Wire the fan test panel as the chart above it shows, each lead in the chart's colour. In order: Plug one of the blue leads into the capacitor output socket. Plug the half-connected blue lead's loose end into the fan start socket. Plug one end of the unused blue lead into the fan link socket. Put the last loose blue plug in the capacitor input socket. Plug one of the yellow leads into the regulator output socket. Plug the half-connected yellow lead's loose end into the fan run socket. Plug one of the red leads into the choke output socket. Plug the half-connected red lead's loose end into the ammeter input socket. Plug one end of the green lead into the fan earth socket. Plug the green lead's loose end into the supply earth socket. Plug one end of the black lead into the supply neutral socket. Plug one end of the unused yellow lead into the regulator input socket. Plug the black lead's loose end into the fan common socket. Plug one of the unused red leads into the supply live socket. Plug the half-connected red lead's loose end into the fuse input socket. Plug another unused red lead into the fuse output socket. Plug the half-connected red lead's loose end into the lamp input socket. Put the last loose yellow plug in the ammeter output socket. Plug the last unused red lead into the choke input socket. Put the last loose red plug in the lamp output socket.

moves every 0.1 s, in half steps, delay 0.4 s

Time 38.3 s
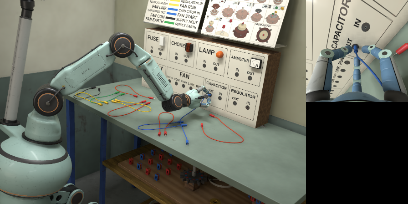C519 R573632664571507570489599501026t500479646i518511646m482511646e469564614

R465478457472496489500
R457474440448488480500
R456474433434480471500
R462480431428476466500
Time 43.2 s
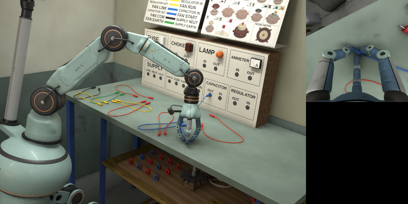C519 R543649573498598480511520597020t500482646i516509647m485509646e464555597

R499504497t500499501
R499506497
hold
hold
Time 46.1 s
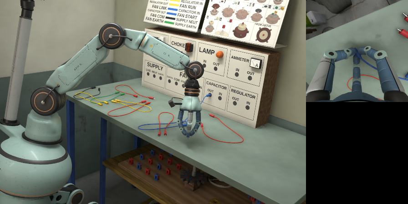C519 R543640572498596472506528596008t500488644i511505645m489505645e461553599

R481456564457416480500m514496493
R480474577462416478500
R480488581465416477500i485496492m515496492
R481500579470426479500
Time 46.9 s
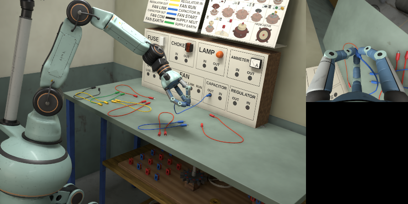C519 R539615591563563455445577531008t500488644i510505645m489505645e425533608

R478506618475454493500t500503499
R480504619474458494500
R480504619473460496500
R482504619472462498500
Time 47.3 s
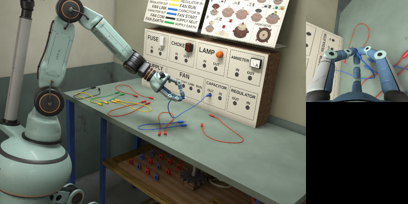C519 R535617612586547479450586490008t500488644i510505645m489505645e417531607

R482504619472462498500
R484504614476464495500
R489506612478466494500i484496492m516496492
R497510609478470494500
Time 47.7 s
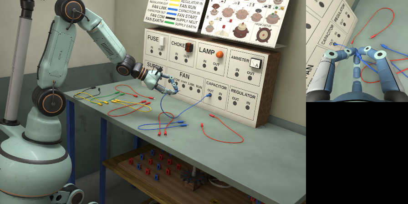C519 R529618638591542500462583459008t500488644i510505646m489506645e417531608

R508516601480474495500i485497492m515497492
R523520588485480499500t500502499i484497492
R535524576488486503500
R545528565491490505500
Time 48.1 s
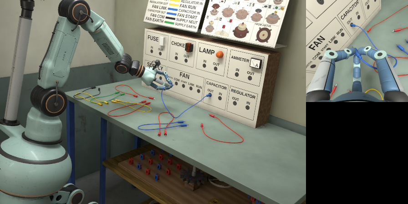C519 R525620664590541516477573436008t500488644i510505646m489506645e421533613

R550532559495494506500
R548528549497496505500
R540522537498498504500
R526512521
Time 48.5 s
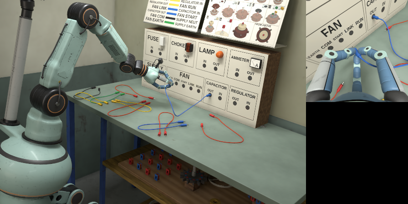C519 R529624684587544524488564424008t500488644i510506646m489506645e429538622

R513506510
hold
hold
R506498507503498499500
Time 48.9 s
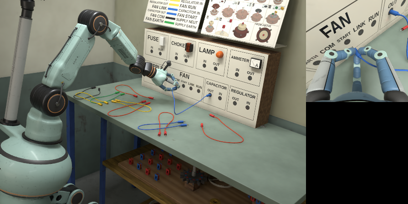C519 R538630694584548525488562422008t500488644i510506646m489506645e437546630

R509496513504496497500t500501499
R510496511
R507498508m516498492
R505504504
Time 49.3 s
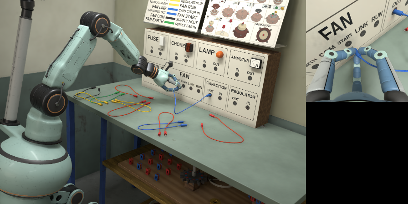C519 R540631696584548525488562422008t500488644i510506646m489506645e439547631

R505506504
R505502504i484497492
R505500504t500501500
R506500507
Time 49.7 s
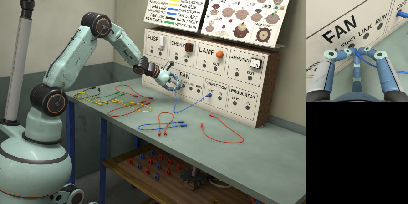C519 R542631698584547527490563423008t500487644i510506646m489506645e440548632

R506500507m515497492
R505500504i484497492
hold
hold
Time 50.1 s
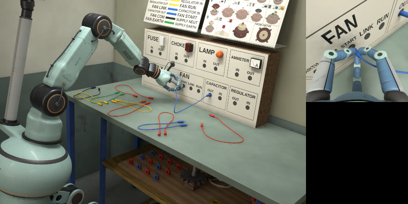C519 R542631699584547527490563423008t500488644i510506646m490506645e441549633

hold
R508500506t500507496i475492484m524492484
R514500513t500514492i468487475m531487476
R515500516i468487474m532487475
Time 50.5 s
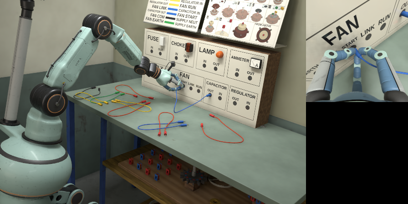C519 R543631700584547527490563423008t500488644i510506646m490507646e441550633

R517500517m531486476
Ri468488475m530487478
Rt500509495i469488477
R505502503t500513492i473482478m527482478
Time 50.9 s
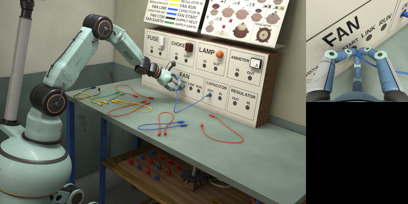C519 R544631701584547527490563423007t500490643i510507645m490507645e442550634

R501502498
R498502495
R498500495
Rt500516490i472486478m527486479
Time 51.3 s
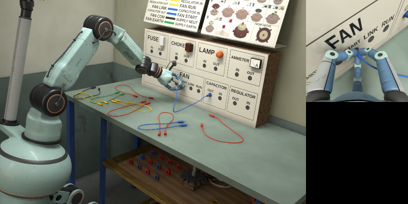C519 R545631702584547527490563423006t500492642i509508645m490508645e442551635

hold
hold
Rt500508495i485493491m515492491
R500500500t500499500i500499500m500499500
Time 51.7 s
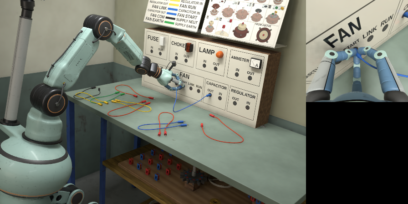C519 R544631701584547528490563423005t500490643i510504645m490505645e442550634

Rt500498500i502501500m498501500
Rt500499500i500500499m500500499
R497502496t500498500i501501499m499501499
R491500491t500497500i502501500m498501500
R479494484505504503500t500497500i503502500m497502500
R466486478514510509500i503502500m497502500
R459484470534524518500t500497502i504503501m497502501
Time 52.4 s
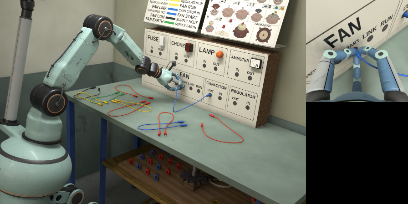C519 R544631701584547528490563423010t500488643i512506645m488506645e442550634

R458484463554538525500t500496503i503503501m497502501
R464486459562548529500t500496503i503503501m497502501
R470490460562552527500t500497502
R477494460565554526500t500498501
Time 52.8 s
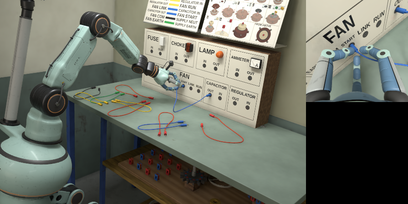C519 R539629697583548527483568429017t500484643i515507645m485508645e439547632

R481496460565554526500
R486496460563556525500t500499500
R491496463561556522500t500503500i497498500m503499500
R491498463561558520500t500506497i493496497m506497497
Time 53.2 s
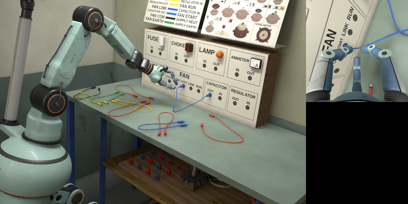C519 R531627688582554521451584478025t500480647i518510646m482510646e432541626

R493498464560558519500t500502500i497499500m502499500
R495498464560560517500t500506498i493496497m507496497
R496500465560562517500t500499502i501501502m499501502
R498500466559562515500t500504499i494497498m505497498
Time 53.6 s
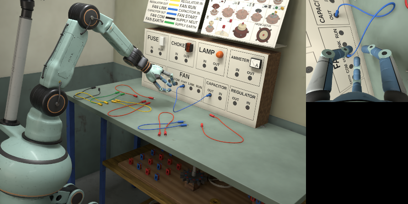C519 R528626680579559514441570540023t500481647i517510646m483510646e429538621

R498500466559562515500t500497501i503502502m497502502
R498500466558564514500
R499500469558566512500
R501500470557566511500
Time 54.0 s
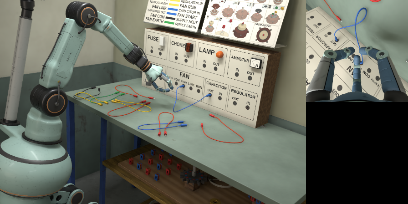C519 R527626672576565507464533587014t500484646i513508645m487508645e427536619

R502500468555566510500
R502500468553566509500i501500500
R502500468554566508500
R501502470552568507500
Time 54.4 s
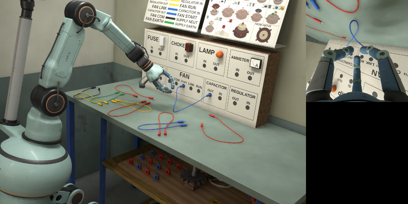C519 R527626664571570501510489599019t500482646i515509647m485509646e426536617

R501502470551568509500
R504502469552570507500
R505502469550572506500
R505502469548572507500
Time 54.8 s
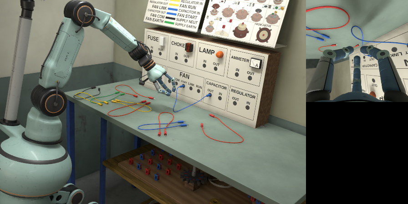C519 R527626657566575496555455570020t500482646i515509647m485509646e425535615

R504502469546572506500
R505502467547574504500
R506504468545572503500
R506504468544574505500
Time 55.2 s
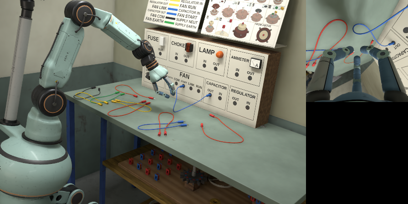C519 R528627650558581493581443512020t500482646i516509647m485509646e426535614

R506504468544576505500
R508504468542578504500
R509504467541576506500
R509504467540576505500
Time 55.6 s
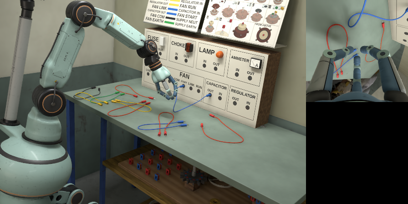C519 R528628643551586491572452449020t500482646i516509647m485509646e427535613

R510506465540578505500
R508508464537576506500
R511510463537580506500
R512510464536578508500
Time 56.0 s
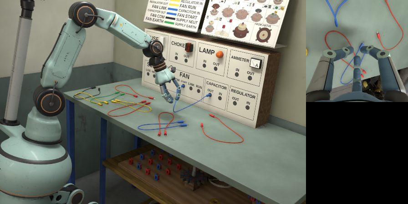C519 R530629636542590492530478407020t500482646i516509647m485509646e429536612

R512514464535578510500
R515518463533578509500
R515524463532580511500
R516534470529576514500
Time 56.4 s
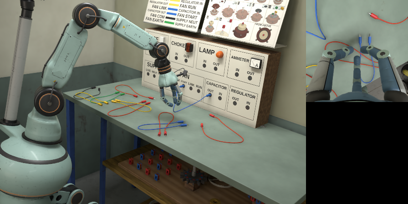C519 R532630628534594496472506404020t500482646i516509647m485509646e432537611

R515540476526568515500
R514538484518546513500
R511532490509526509500
R508518497503510504500
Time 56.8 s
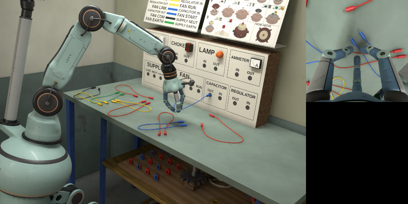C519 R535635621526597502423522441020t500482646i516509647m485509646e438539609

hold
hold
R498500499500500500500
R501502498
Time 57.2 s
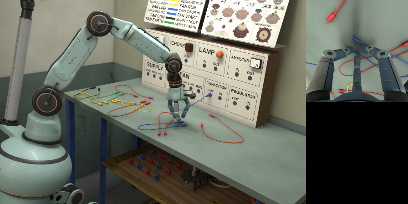C519 R537643618519598506407520469020t500482646i516509647m485509646e447543608

R512508493
R522518486
R521520488
R512518493
R506516496
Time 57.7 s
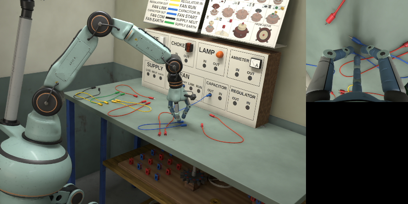C519 R538643618519598507407520470020t500482646i516509647m485509646e447543608

R501514498
R500510500
R500506500
R500504500
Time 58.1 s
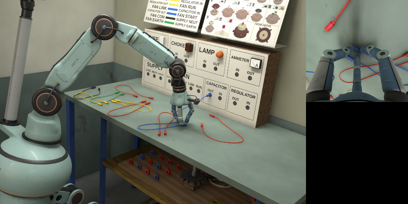C519 R541647615519598507407520470020t500482646i516509647m485509646e452546608

hold
hold
R502504501t500499501
R504504502
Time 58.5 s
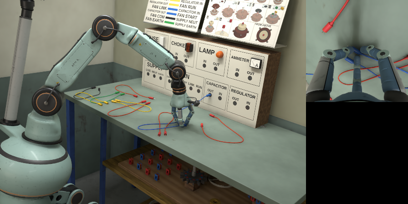C519 R542649615519598507407520470019t500482646i516509647m485509646e452547608

R504504502
R504504502
R504506502t500498501
hold
R502506501
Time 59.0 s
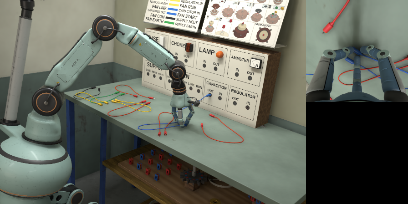C519 R542649615519598507407520470019t500483646i516509647m485509646e453547608

hold
hold
R499508502502500496500i496498500m504498500
R502508501502500492500t500499500
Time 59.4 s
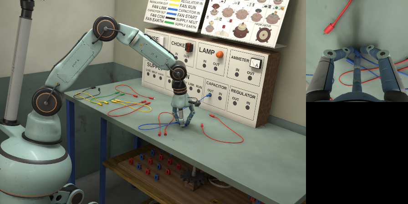C519 R543649616519598507407520470019t500482646i516509647m485509646e453548608

Ri495497500m504497500
R502508501501500498500i495497500m504497500
Ri499500500m501499500
R500506500t500504499i494497497m506497497
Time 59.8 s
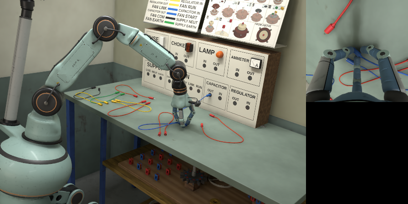C519 R543649616521598507407522470018t500483646i515509647m485509647e453547608

R502504501t500506498i492496495m508496495
R502498501t500507498i491495495m510495495
R500488500t500507497i490495494m510494494
R498480499t500507497i489494494m511494494
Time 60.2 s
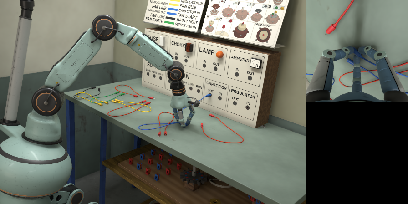C519 R543649616524597508408525470013t500482646i511506647m488506647e452547608

R500476500i487495493m512494493
R500476500t500505498i486495493m513495493
R500484500t500506497i486495492m514495492
Ri486495492m515495492
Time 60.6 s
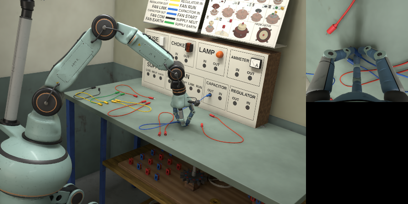C519 R543648616524597508408525470009t500486645i511505646m489505646e452546608

hold
hold
R500478500502498496500t500505498m515496492
R498452499504494491500i486496492
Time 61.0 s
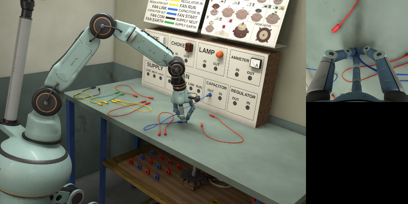C519 R543644616524597508408525470007t500488644i510504646m489504646e450545607

R496418498507488481500
R496392498512484470500
R496372498517480464500
R496364498519480460500t500504498i486496493m514496493
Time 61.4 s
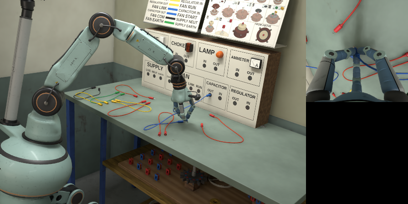C519 R543641616525596509409527469007t500488644i510504646m490504645e449544607

R499360497520486461500
R499360497520492463500
R499360497517496468500m515497492
R499362497513500477500
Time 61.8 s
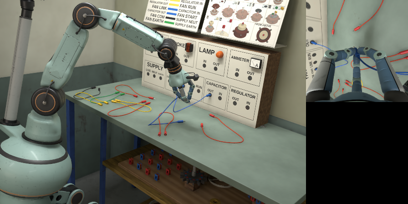C519 R543616616544587522422550462007t500488644i510504646m490505646e435536605

R501360494509502486500i485496492
R501358489506502492500
R502360481504504491500m515496492
R504364473504506491500
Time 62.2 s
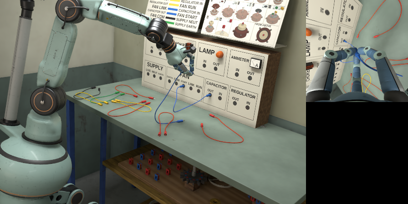C519 R543585616563569535439572467007t500488644i510505646m490505646e419531605

R506376463504506491500t500503499
R509392453504508491500i485497492
R511428443503512495500
R512462442501512498500
